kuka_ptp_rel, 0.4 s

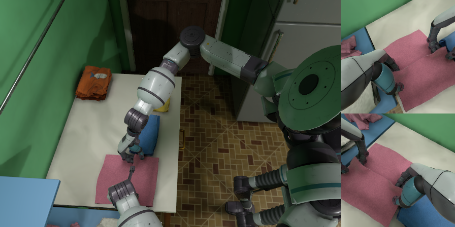R joints 120 40 -111 101 80 -55 65, 708 -78 821, -41 16 -90, 91 10 -40, 31, tips 22 32 153, 30 84 155, 6 84 155. L joints 104 45 -89 101 74 -67 57, 707 112 824, -42 -16 -89, -91 11 41, 31, tips 21 -32 153, 30 -84 155, 6 -84 154. Torso joints 418. Base. Camera 519 466 1963, 3 -59 -81, -100 -7 1

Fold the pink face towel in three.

R: PTP_REL {A1 0.09, A2 0.11, A3 -0.51, A4 1.47, A5 -6.84, A6 1.38, A7 3.54}
L: PTP_REL {A1 -0.20, A2 0.35, A3 -0.29, A4 1.57, A5 -5.63, A6 1.91, A7 1.46}
